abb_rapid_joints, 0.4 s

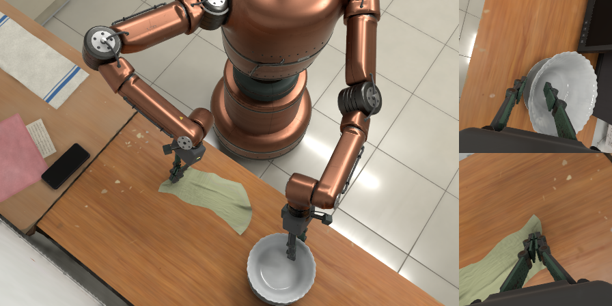R joints 96 90 -97 118 -114 77 111, 543 -435 778, 28 -40 -87, -82 -57 -1, 2. L joints 92 9 -37 36 -143 79 84, 846 -84 815, 45 -2 -89, 65 -68 34, 46. Torso joints 239. Camera 1066 -331 2257, -36 6 -93, 15 99 0
T_ROB_R: MoveAbsJ [95.6,89.6,-96.6,118.3,-114.3,76.6,110.8], vmax, fine, tool0;
T_ROB_R: g_MoveTo 2.0;
T_ROB_L: MoveAbsJ [91.6,8.6,-36.8,35.8,-142.7,78.7,84.2], vmax, fine, tool0;
T_ROB_L: g_MoveTo 45.5;
Set_torso [238.9];

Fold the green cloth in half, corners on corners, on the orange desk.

T_ROB_R: MoveAbsJ [97.6,88.1,-94.7,117.3,-111.8,79.7,110.0], vmax, fine, tool0;
T_ROB_R: g_MoveTo 5.0;
T_ROB_L: MoveAbsJ [91.6,8.7,-36.9,35.9,-142.7,78.8,84.2], vmax, fine, tool0;
